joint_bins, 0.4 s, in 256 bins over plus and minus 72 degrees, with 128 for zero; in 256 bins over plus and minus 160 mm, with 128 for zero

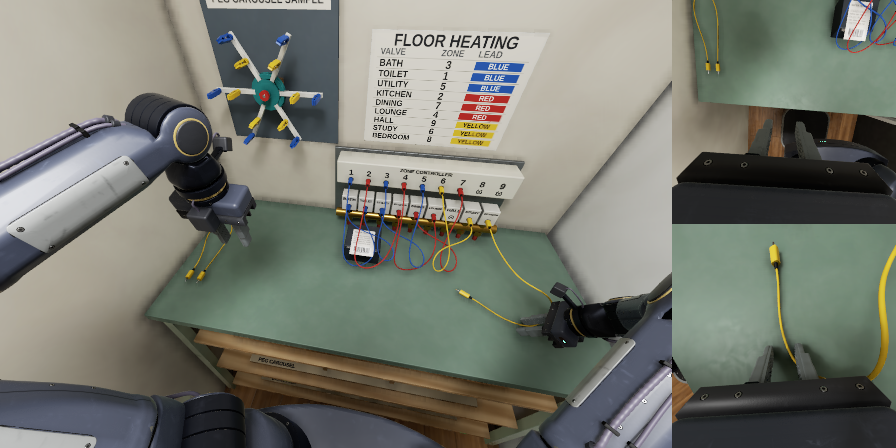R joints 25 41 -28 87 40 55 -128, 460 -440 22, 26 40 -88, 84 -54 0, 30. L joints -58 -12 -35 98 -29 91 21, 346 259 363, 15 0 -99, 0 -100 0, 32. Torso joints 510. Base. Camera 54 14 709, 72 13 -69, 18 -98 0

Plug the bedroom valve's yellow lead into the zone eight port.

119 121 129 130 126 131 139 92 128 128 128 128 128 128 128 75 128 128 128 128
